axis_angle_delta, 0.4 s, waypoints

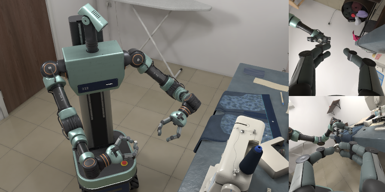R 568 80 112, -31 95 7, 88 31 -36, 11, tips 0 -14 129, 12 13 131, -12 15 131. L 565 233 110, 46 -82 -34, 74 57 -37, 32, tips 0 25 145, 12 -24 147, -12 -24 147. Camera 1556 -199 1131, -77 26 -59, 32 95 0

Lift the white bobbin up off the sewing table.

right position: 2.3 -4.1 0.6; rotation: -0.89 0.11 -0.44 16.9; gripper: 0.0; thumb: 0.0 0.3 -0.2; index: 0.0 -0.3 -0.2; middle: 0.0 -0.3 -0.2
left position: 3.3 8.1 -0.8; rotation: 0.50 0.57 0.65 16.9; gripper: 3.3; thumb: 0.0 0.0 0.0; index: 0.0 -0.1 0.0; middle: 0.0 0.0 0.0
